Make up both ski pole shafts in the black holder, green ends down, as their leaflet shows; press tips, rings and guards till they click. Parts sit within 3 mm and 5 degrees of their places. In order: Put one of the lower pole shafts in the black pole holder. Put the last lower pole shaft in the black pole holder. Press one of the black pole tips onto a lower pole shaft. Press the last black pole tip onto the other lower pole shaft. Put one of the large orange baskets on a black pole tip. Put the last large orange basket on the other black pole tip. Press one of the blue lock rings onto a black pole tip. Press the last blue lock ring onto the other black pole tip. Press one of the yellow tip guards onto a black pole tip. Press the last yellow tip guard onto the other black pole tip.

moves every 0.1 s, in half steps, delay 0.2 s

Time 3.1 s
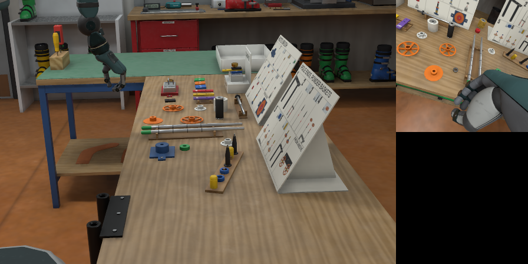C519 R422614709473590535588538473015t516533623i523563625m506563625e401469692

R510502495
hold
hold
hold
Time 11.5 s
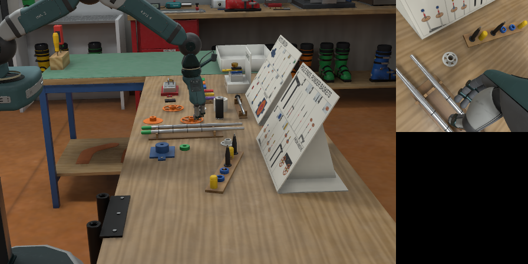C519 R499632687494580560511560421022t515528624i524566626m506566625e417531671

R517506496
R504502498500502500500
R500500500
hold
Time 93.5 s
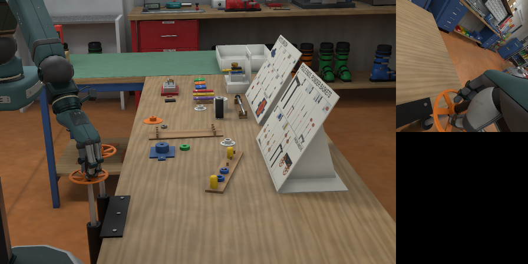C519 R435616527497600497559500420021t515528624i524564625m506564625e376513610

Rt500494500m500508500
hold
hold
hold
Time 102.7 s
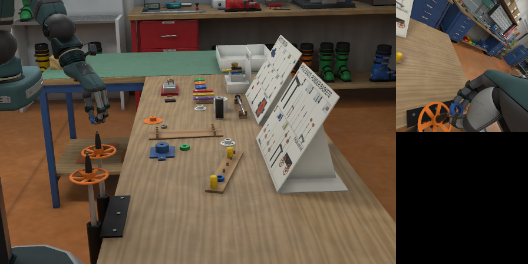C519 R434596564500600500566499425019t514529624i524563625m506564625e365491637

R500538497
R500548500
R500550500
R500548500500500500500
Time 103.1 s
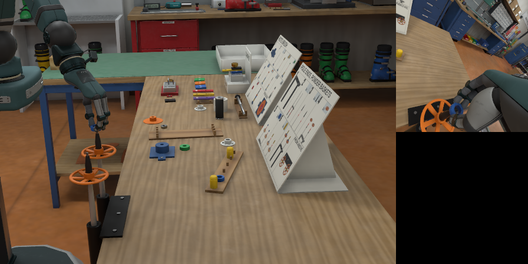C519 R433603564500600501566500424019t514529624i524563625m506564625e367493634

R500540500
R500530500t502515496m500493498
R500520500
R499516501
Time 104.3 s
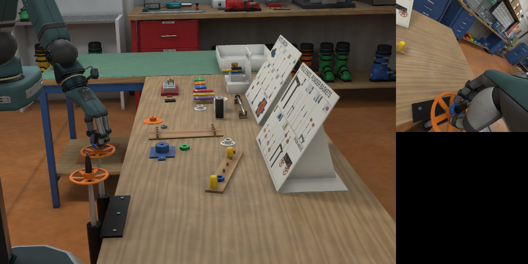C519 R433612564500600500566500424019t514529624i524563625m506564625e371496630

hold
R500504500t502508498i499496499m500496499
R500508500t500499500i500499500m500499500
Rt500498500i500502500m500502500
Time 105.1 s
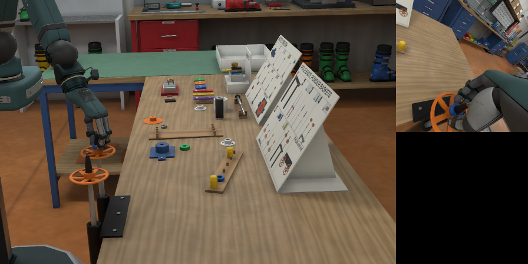C519 R433613564500600500566500424029t514524624i524568625m506569626e371497629

hold
Rt501500500
R500490500
R500472500
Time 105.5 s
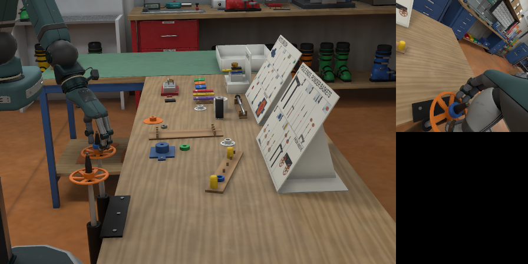C519 R433613564500600501566500424045t515517624i524576625m506576626e371497629

R510456504500498500500
R526446510500496500500
R551464519500490500500
R576498526500484500500
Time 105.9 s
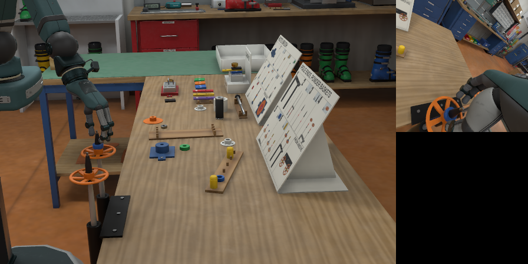C519 R436604565500600501567500426045t515517624i524576625m506576626e369494633

R594524531500482500500
R597534533500482500500
R594536536500484500500
R594538536501484499500
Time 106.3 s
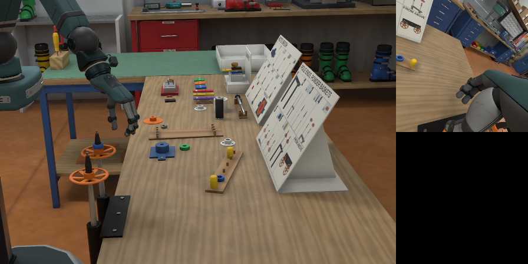C519 R454607571499600500575501434045t515517624i524577625m506576626e378499632

R595540535499484499500
R595540535499484499500
R594540536500486497500
R594540536500488497500
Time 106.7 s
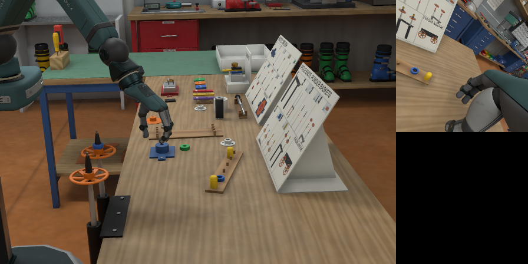C519 R473615578499600500583501444045t515517624i524577625m506576626e390508630

R594540536501488499500
R592540535500488500500
R591538534499488499500
R591538534499488499500
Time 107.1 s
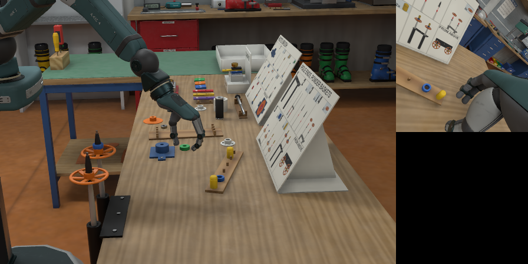C519 R493624585499600501588502452045t515517624i524577625m506576626e403521630

R577532529499490499500
R556524521500494497500
R532512513
R512506505
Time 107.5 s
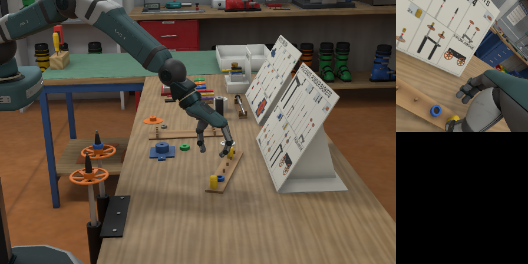C519 R510631592499600500591501459045t515517624i524577625m506576626e412535632

hold
hold
R501502501
R501514501
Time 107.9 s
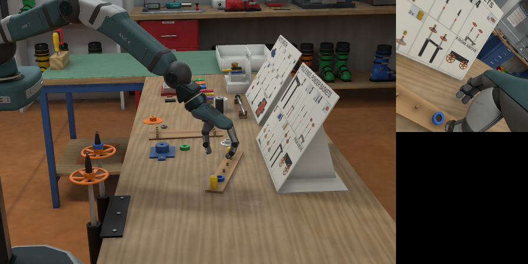C519 R511631592500600500591501459045t515517624i524577625m506576626e412536632

R501528501499498499500
R500548500
R500558500
R500556500
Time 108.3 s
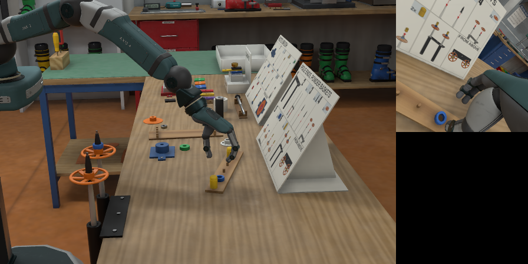C519 R511637592500600500591500459045t515517624i524577625m506576626e414540632

R500548500
R500536500
R500526500
R500512500
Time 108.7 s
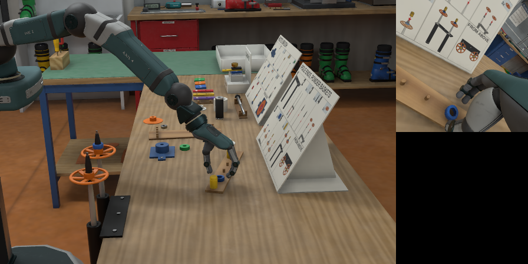C519 R511648592500600500591500459045t515517624i524577625m506576626e416547631

hold
hold
Rt500505500i500495500m500494500
hold
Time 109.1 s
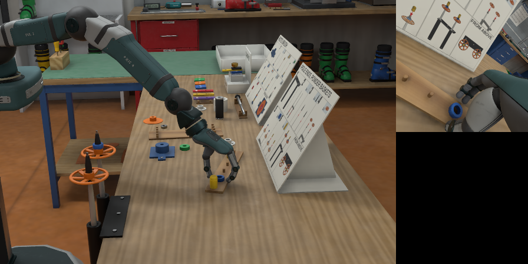C519 R511649592500600500591500459045t515517624i524577625m506576626e416548631

Rt500505500i500495500m500494500
Rt500505500i500495500m500494500
Rt500504500i500495500m500494500
Rt500504500i500495500m500494500
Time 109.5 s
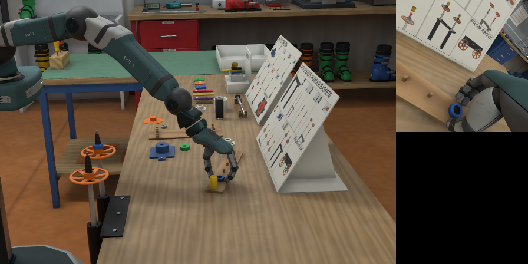C519 R511649592500600500591500459033t515522624i524571625m506569626e416548631

Rt500505500i500495500m500494500
Rt500505500i500495500m500494500
Rt499500500i500495500m500497500
Ri499494500m500499499
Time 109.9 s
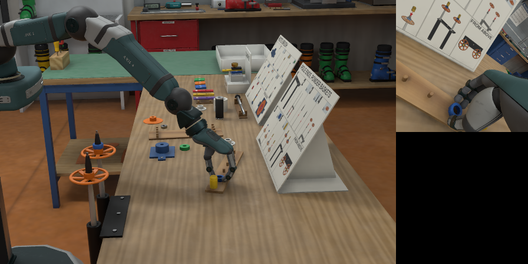C519 R511649592500600500591500459022t516526625i524565626m506563626e416548631

Rt500506498i499498499m500496498
Rt501514497i499498499m500494498
R500498500t502516496i499498498
R500482500t501514497i499496499m500494498
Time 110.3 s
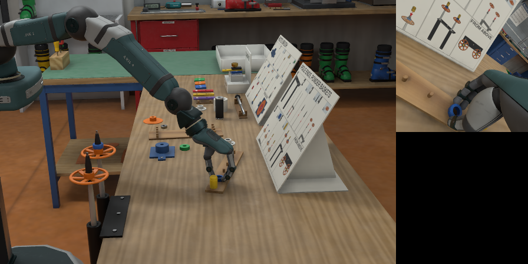C519 R511649592500600500591500459021t515526624i524563625m506562626e416548631

R499464499t501512497i499494498m500493497
R485446489500502500500
R470432476500506500500
R456426463500508500500
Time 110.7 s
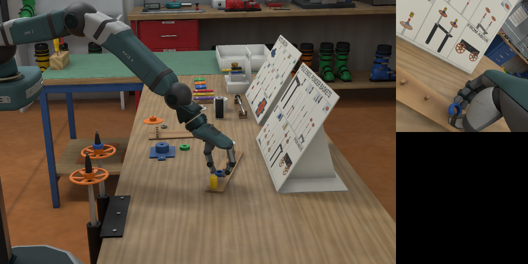C519 R510642591500600500591500459020t515528624i524563625m507562626e414542631

R447428455500510500500t501513497m499492497
R441432449501512501500t501515496i499493498m499491496
R438434447501512501500t501516496
R435436444500512503500
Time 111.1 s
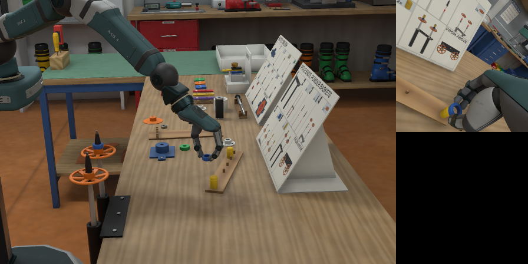C519 R499627582501600500588499452020t516528624i524563625m506562626e406527629

R433438443500512503500
R432442441500514500500
R430446440500516500500
R427454437501516501500
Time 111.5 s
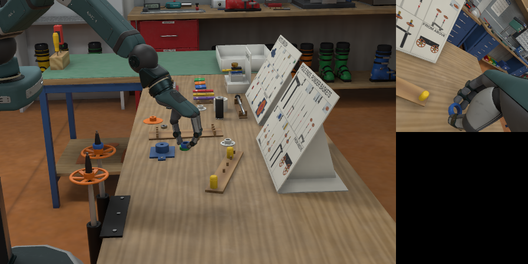C519 R483612569501600499582499442019t516528624i524563625m506562626e396516626

R424458434500516503500
R423464433499516501500
R421468432500516500500
R420472430500518500500
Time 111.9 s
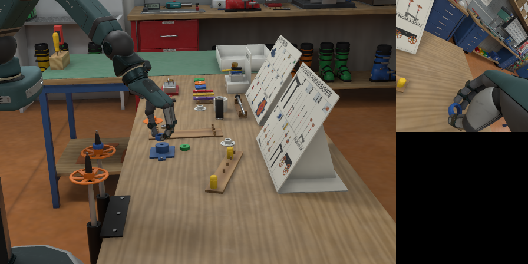C519 R469604557500600500575499434019t516528624i524563625m506562626e387509624

R420476430500518500500
R419480432500518503500
R419482432499516501500
R417486431499518501500
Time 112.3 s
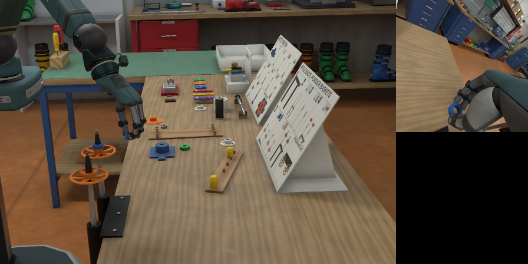C519 R453599542500600500566500425019t516528624i524563625m506562626e379506621

R422490435500518500500
R439494448500514500500
R457496464500508500500
R476498481
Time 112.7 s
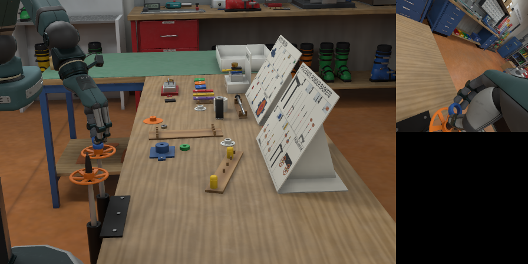C519 R438597529500600500556500417019t516528624i524563625m506562626e373505617

hold
R497500497500500500500
hold
R499502499
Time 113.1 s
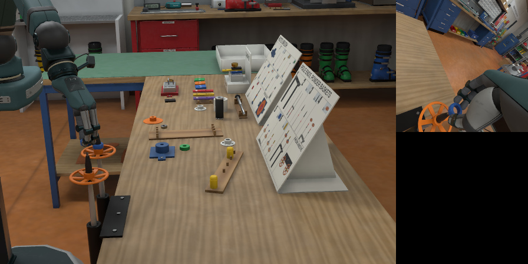C519 R435596527500600500555500416019t516528624i524563625m506562626e372506616

R500514497
R500530494
R500542494
R499548499
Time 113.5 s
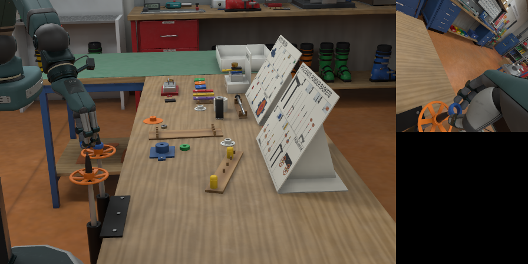C519 R435599526500600500555500416019t516528624i524563625m506562626e373507614

R499548501
R500544500
R500534500
R500524500
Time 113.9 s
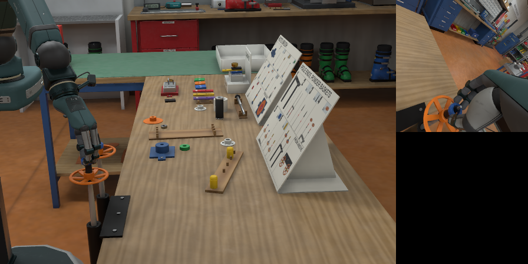C519 R435610526500600500555500416019t516528624i524563625m506562626e375511611

R499518501
R500516500
R500510500
R500504500
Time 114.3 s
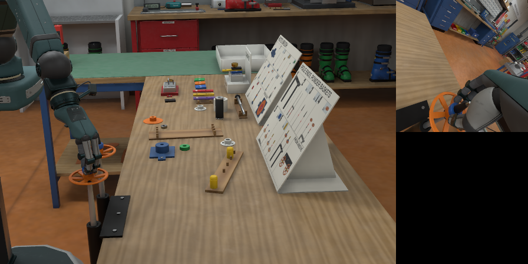C519 R435613526500600499555499416019t516528624i524563625m506561625e376512610

R500496500
R500490500
R500490500
hold
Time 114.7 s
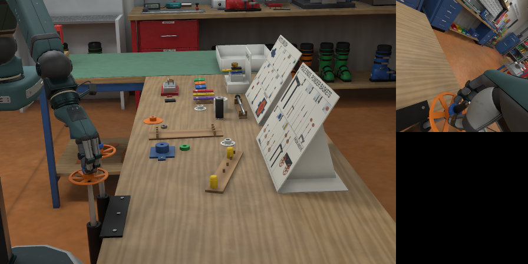C519 R435612526500600500555500416019t516528625i524563625m506561625e375512611

hold
hold
R500504500t500509498i499497499m500496499
R500508500t500501500i500499500m500499500
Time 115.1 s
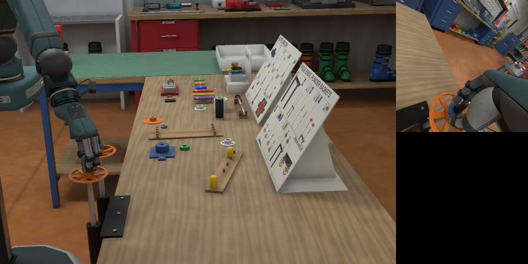C519 R435611526500600500555500416019t516528625i524563625m506561625e375512611

Rt500498500i500502500m500502500
Rt500496500i500504500m500504500
Rt500490499i500511500m500513499
Rt500489499i500512500m500515499
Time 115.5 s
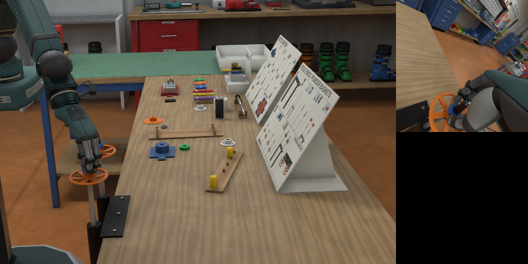C519 R435612526500600500555500416024t515525625i524565625m506564626e375512611

Rt500494500i500509500m500510500
hold
hold
R500480500t500504500i500497500m500496500
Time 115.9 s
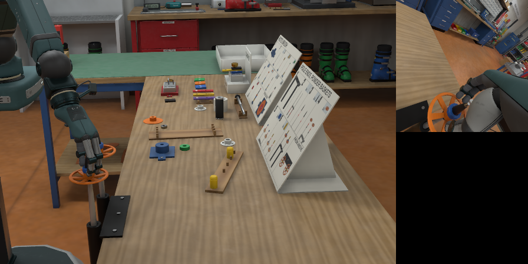C519 R435612526500600500555500416045t515516624i524576625m506577626e375512611

R502460504500498500500t500507499i499498500m500498499
R512446516500496500500t500503500i500497500m500497500
R527446533500492500500t500506499i500498500m500497499
R545472557501488501500t500499500i501500500m500499500
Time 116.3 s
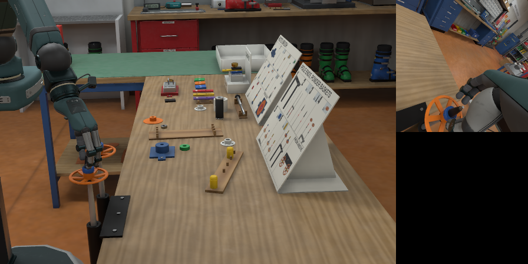C519 R436605527500600499556499417038t515521624i524574625m506574625e374509613

R562500578501484501500i500499500m500499500
R569516584500482500500
R571520586500482500500
R571522586500482500500
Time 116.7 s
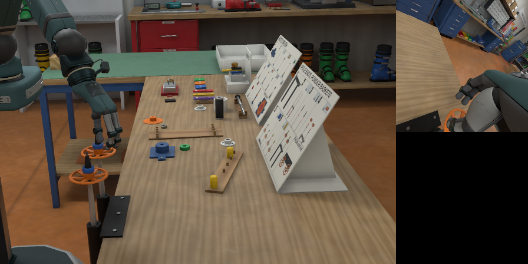C519 R447603542500600499565500424037t515521624i524573625m506573625e377505620

R571524586500482500500
R571526586500482500500
R571526586500480500500
R570526587500480500500
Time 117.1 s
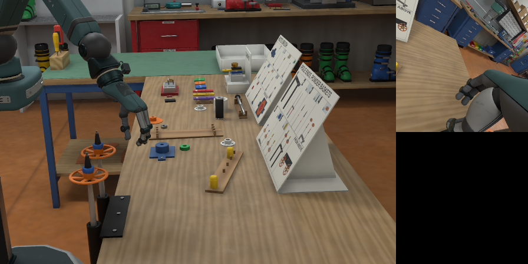C519 R462608560500600499575500434037t515521624i524572625m506573625e384506625

R570526587501482499500
R570526587501482499500
R568526586500482500500
R568524586500482500500
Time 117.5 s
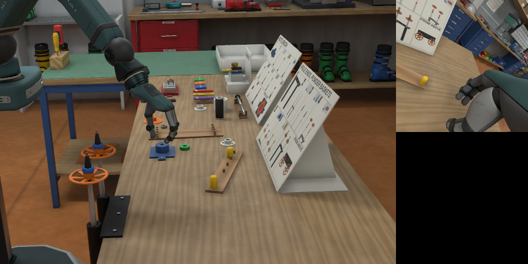C519 R476614578500600499584500445037t515521624i524572625m506573625e391509630

R570524587500482500500
R570526587500482500500
R570526587501482499500
R570526587501484499500
